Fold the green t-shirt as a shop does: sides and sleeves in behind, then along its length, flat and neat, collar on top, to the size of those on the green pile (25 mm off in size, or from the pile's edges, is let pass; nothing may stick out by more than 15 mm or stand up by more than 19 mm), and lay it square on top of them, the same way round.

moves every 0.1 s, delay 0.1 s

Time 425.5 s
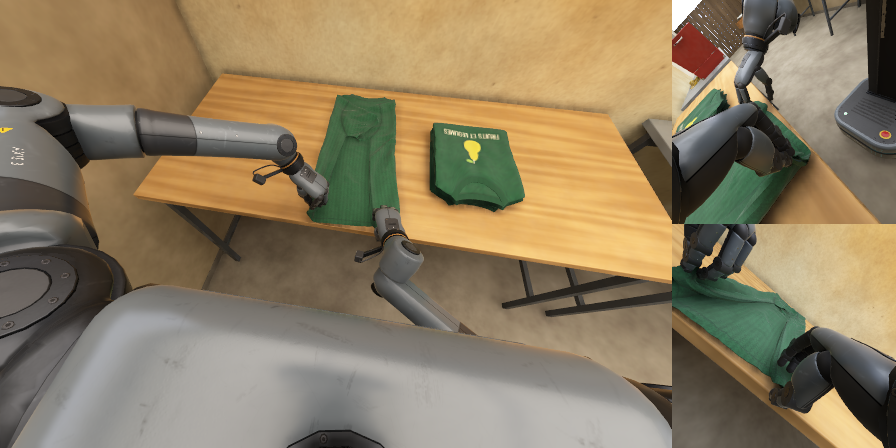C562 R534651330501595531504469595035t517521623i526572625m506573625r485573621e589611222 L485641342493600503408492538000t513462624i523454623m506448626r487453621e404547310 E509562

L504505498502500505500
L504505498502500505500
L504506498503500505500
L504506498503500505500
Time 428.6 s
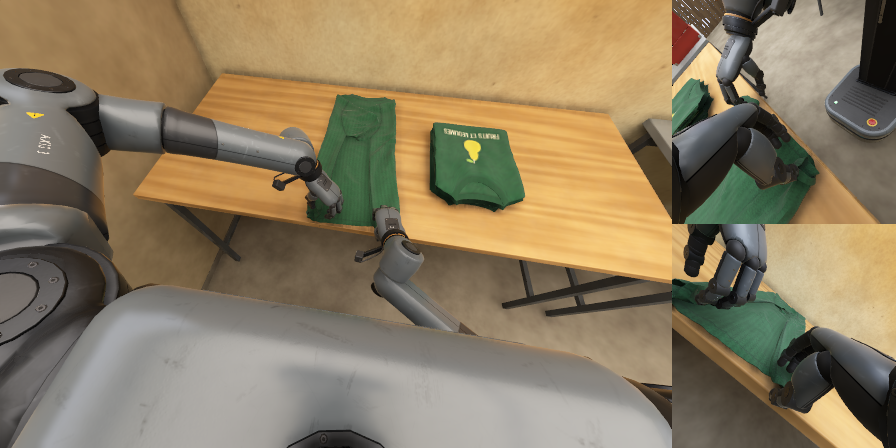C562 R534650330501595531504469595035t517521623i526572625m506573625r485573621e589611222 L490643340480598508410478537036t516479623i526427625m506427624r485428621e411546315 E509562

L498487501498499494500
L497486501498499495500
L497486500498499495500
L497487500498499495500
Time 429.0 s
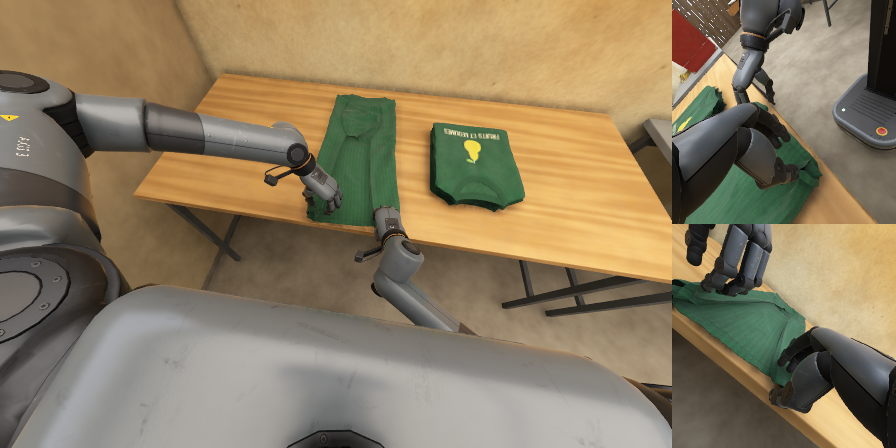C562 R534650330501595531504469595035t517521623i526572625m506573625r485573621e589611222 L490638340488599505408487537036t516479623i526427625m506427624r485427621e406544312 E509562

L496489501498499495500e492495495
L495491502497498495500
L493492503498497494500
L490493502498498494500
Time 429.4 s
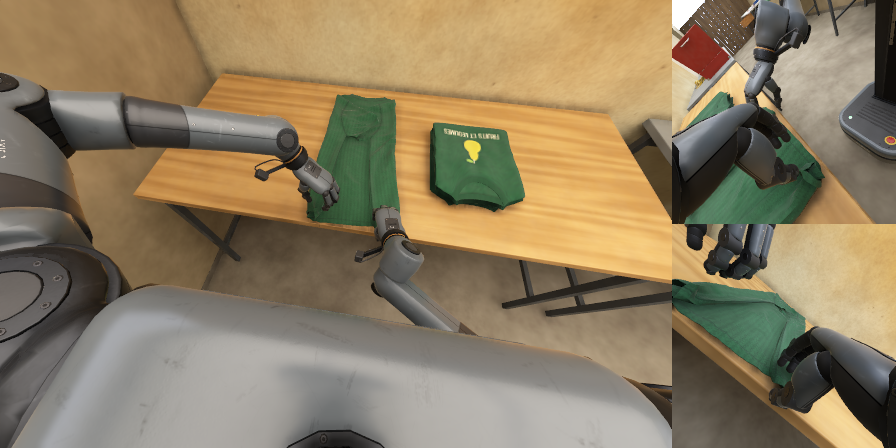C562 R534650330501595531504469595035t517521623i526572625m506573625r485573621e589611222 L488633341496600501406496535036t516479623i526427625m506427624r485427621e403543309 E509562

L487494502498498494500
L486495503498498494500
L486497503498498495500
L491498502
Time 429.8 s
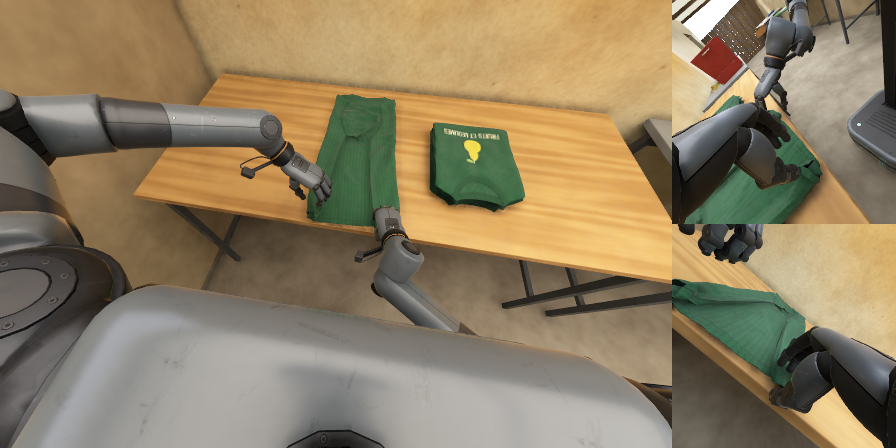C562 R534650330501595531504469595035t517521623i526572625m506573625r485573621e589611222 L483630342506600499405506532036t516479623i526427625m506427624r485427621e397543304 E509562

L498499501499499499500
L501500500
hold
hold
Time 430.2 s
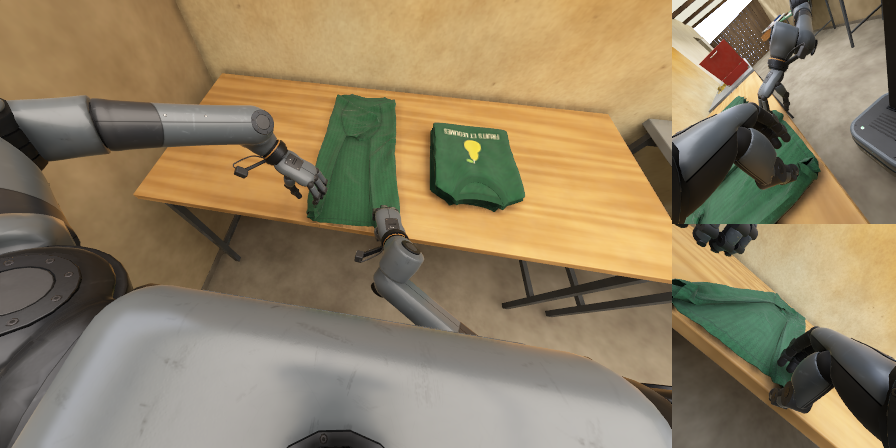C562 R534650330501595531504469595035t517521623i526572625m506573625r485573621e589611222 L481630342508600497405509530036t516479623i526427625m506427624r485427621e396543303 E509562

hold
R500500501
R500501503498500500500
R501502504497500500500
R501502504497500500500
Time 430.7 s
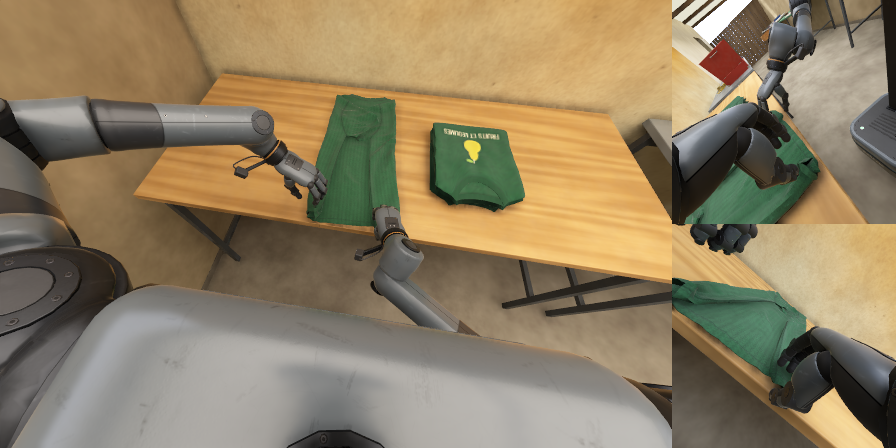C562 R534651331501596529504471596035t517521623i526572625m506573625r485573621e589611223 L481630342508600497405509530036t516479623i526427625m506427624r485427621e396543303 E509562

R500502503497500500500
R500501503497500500500
R501501502498500500500
R501502501498500500500
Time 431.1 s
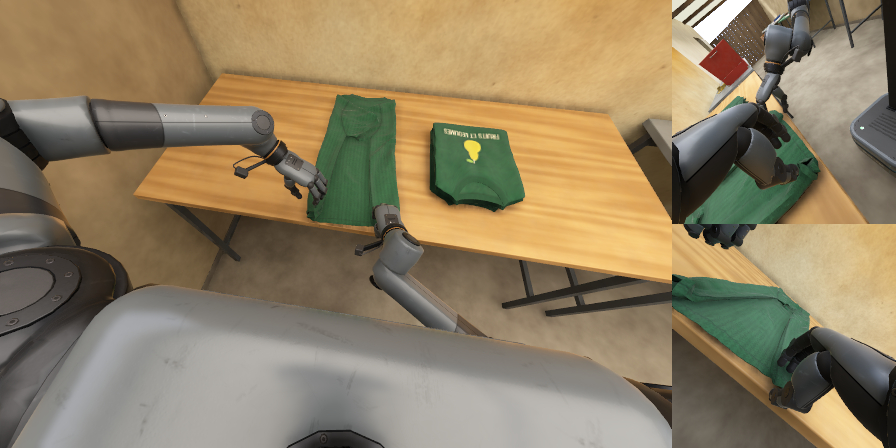C562 R535651332501597525504475597035t517521623i526572625m506573625r485573621e589611225 L481630342508600497405509530036t516479623i526427625m506427624r485427621e396543303 E509562

R500502501
R500502501
R500502501
R500501501499500500500
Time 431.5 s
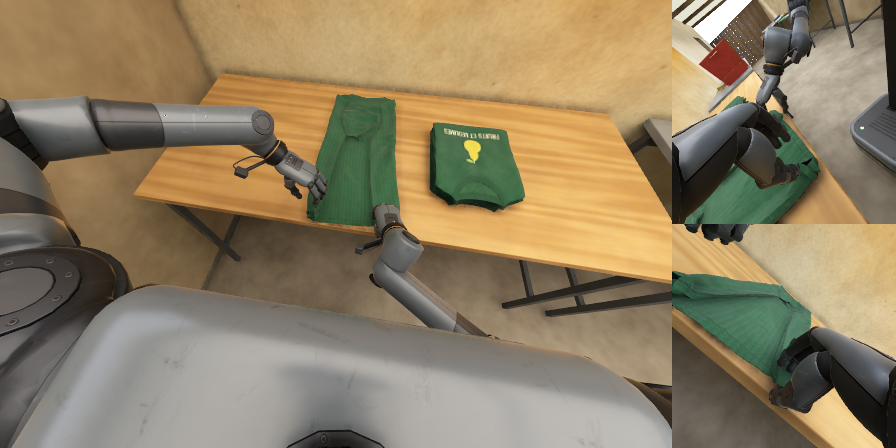C562 R535653333501597524504476597035t517521623i526572625m506573625r485573621e589611226 L481630342508600497405509530036t516479623i526427625m506427624r485427621e396543303 E509562

R500501500
hold
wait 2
Rt500505500i500495500m500495500r500494500
R500500501
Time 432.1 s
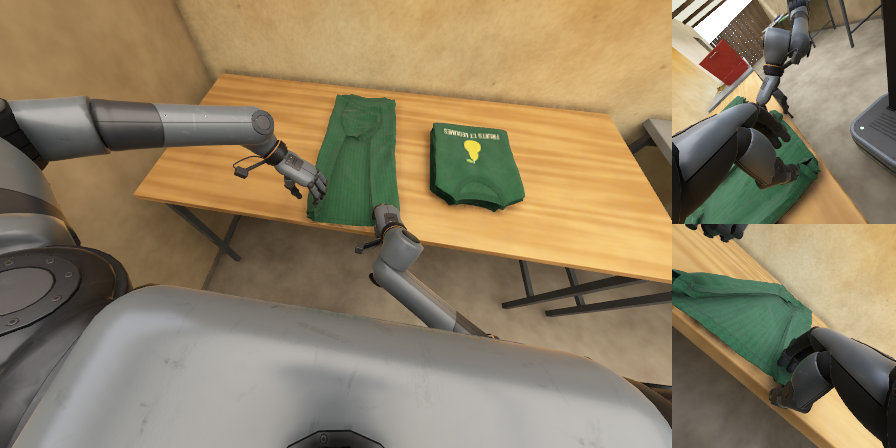C562 R535653333501597523504477597035t517521623i526572625m506573625r485572621e589611227 L481630342508600497405509530036t516479623i526427625m506427624r485427621e396543303 E509562

Ri500495500m500495500r501494500
Rt500499500i500495500m500495500r501494500
Ri500495500m500495500r501494500
Ri500495500m500495500r501494500
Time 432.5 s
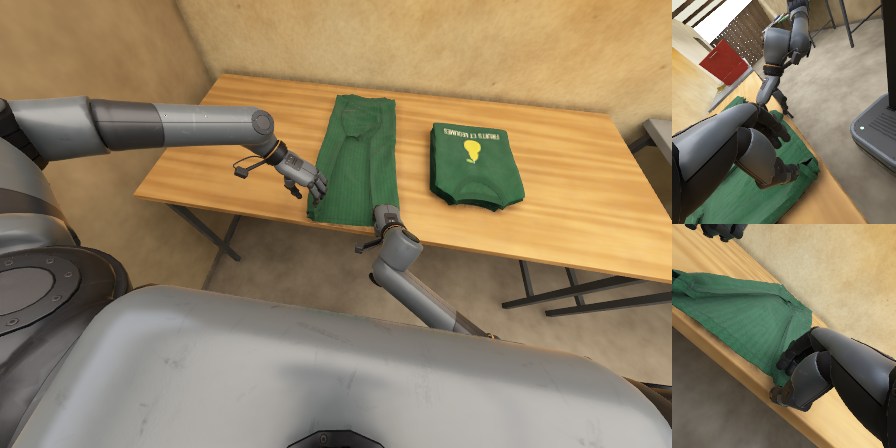C562 R535653333501597523504477597026t517523624i525565625m506566625r486564621e589611227 L481630342508600497405509530036t516479623i526427625m506427624r485427621e396543303 E509562

Ri499495500m500494500r501494500
Ri499495500m500494500r501494500
Ri499494500m500494500r501494499
Ri499494500m500494500r501494499
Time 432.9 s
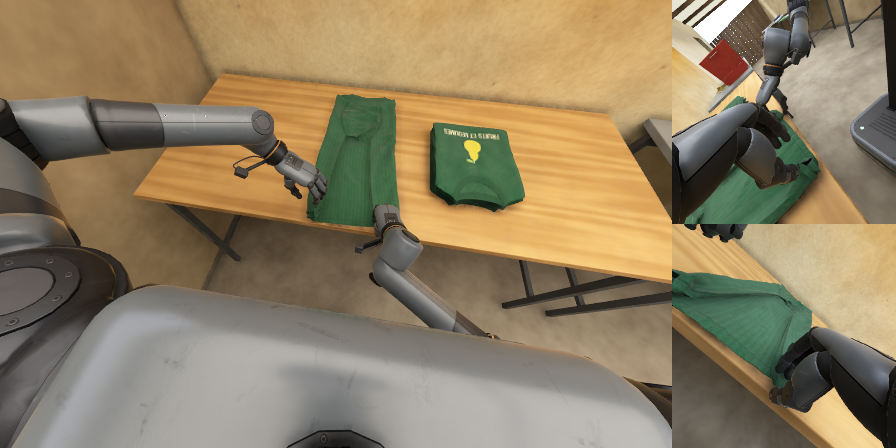C562 R535653333501597523504477597020t517522624i525559625m506559625r487556621e589611227 L481630342508600497405509530036t516479623i526427625m506427624r485427621e396543303 E509562

Ri499494499m500494499r501494500
Ri499493499m500494499
Rm500494499r500496500
Ri500495500m500495500
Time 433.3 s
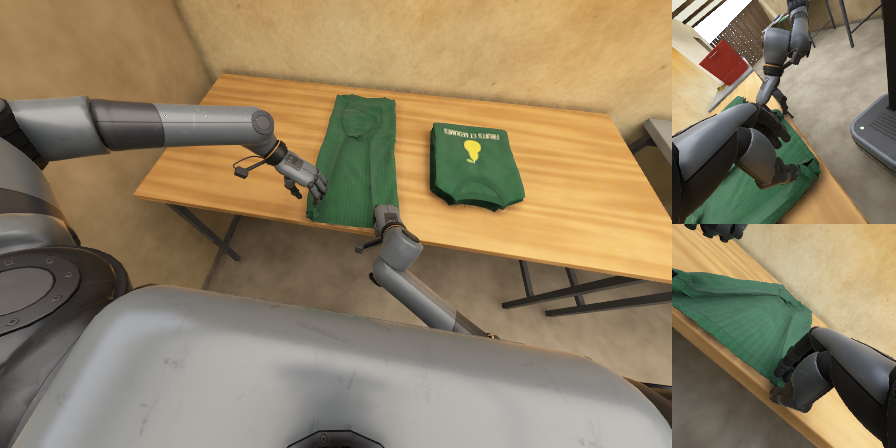C562 R535653333501597523504477597013t517522624i524552625m506552625r487550621e589611227 L481630342508600497405509530036t516479623i526427625m506427624r485427621e396543303 E509562

Rt501511499i500497499m500498499
Rt502527493i499488495m500494496r500499500
Rt504541484i498481490m500489493
Rt505544480i499483490m500488494
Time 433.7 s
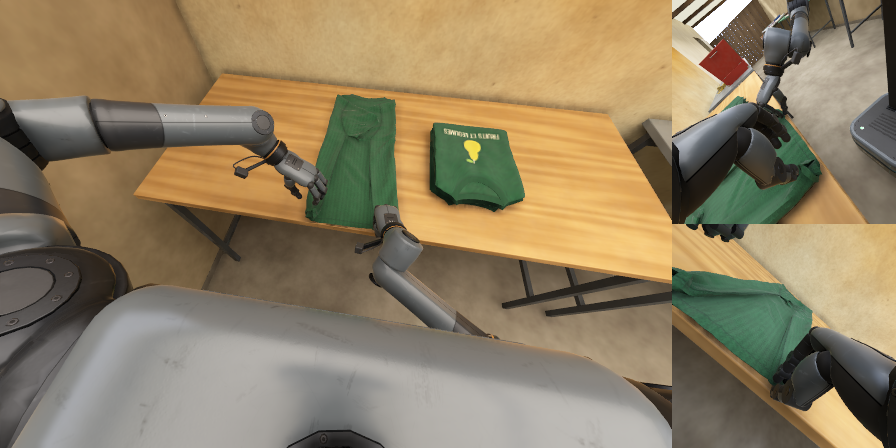C562 R535653333501598522504478597002t517526624i523541621m506548623r487548621e589611227 L481630342508600497405509530036t516479623i526427625m506427624r485427621e396543303 E509562

R501499504
Rt506542481i499483490m500492497
R502498506
R502499506t507543480 L500500501
hold
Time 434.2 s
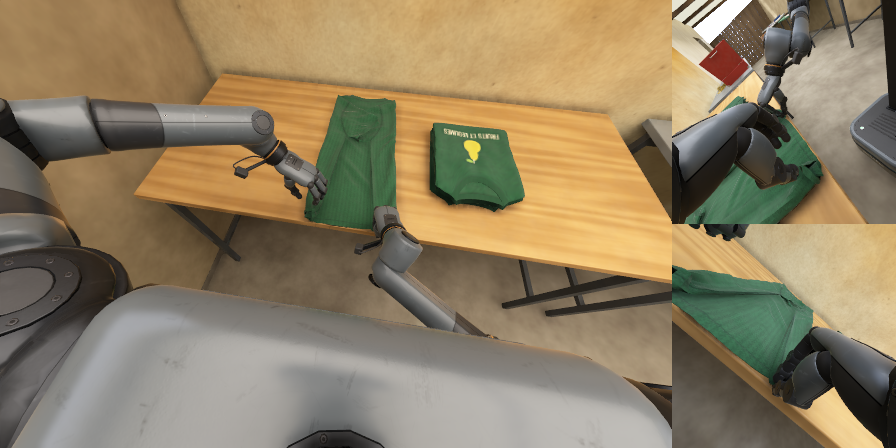C562 R535653332501598522505478598000t516529623i523542622m506543622r487547621e589612227 L481630342508600497405509530036t516479623i526427625m506427624r485427621e396543303 E509562

R502499507
hold
R502498508
hold
R502496508t507544479
R502495508
